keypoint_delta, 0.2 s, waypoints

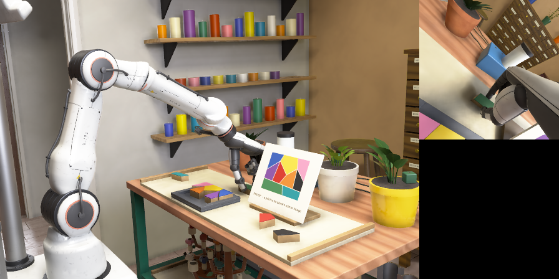R 117 440 1390, 9 99 -13, 83 0 57, 13, tips 21 41 177, 22 88 178, 9 62 104, -14 57 93, -30 56 84. Base. Camera 483, -1 20 98, 100 4 0

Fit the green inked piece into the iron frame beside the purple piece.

R479466488511500508490500494t501510497i501490498m500500492r500500494l501501494 B500500500
